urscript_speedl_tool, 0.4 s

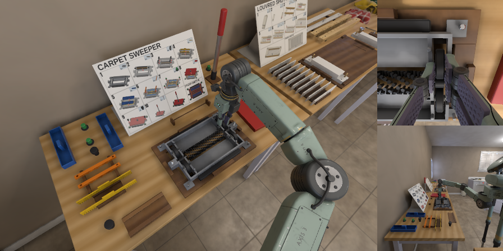R 150 632 470, 0 100 0, 82 0 58, 13. Base. Camera 694, 2 82 57, 100 -2 0

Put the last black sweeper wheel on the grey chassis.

speedl(in_tool([0.000, 0.000, 0.001, 0.00, 0.00, 0.00]), a=5)
rq_move(195)
set_base([0.000, 0.000, 0.000])
